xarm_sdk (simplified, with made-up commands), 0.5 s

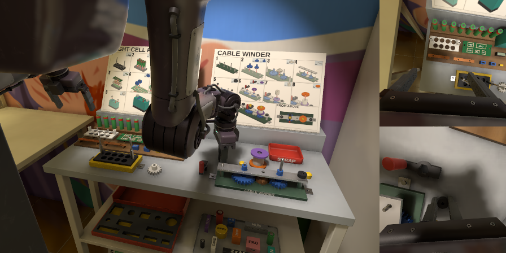R 440 -280 13, 0 0 -100, 96 29 0, 22. L 408 218 184, 34 0 -94, 0 -100 0, 110. Base. Camera -238 -291 457, 89 16 -43, 19 -98 1
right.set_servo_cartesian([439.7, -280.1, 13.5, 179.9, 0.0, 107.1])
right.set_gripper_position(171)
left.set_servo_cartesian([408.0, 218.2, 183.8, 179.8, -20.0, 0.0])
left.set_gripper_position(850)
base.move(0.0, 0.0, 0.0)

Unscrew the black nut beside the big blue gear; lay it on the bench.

right.set_servo_cartesian([439.5, -279.8, 12.5, 180.0, 0.0, 107.1])
right.set_gripper_position(279)
left.set_servo_cartesian([408.5, 218.3, 183.6, 179.9, -20.0, 0.0])
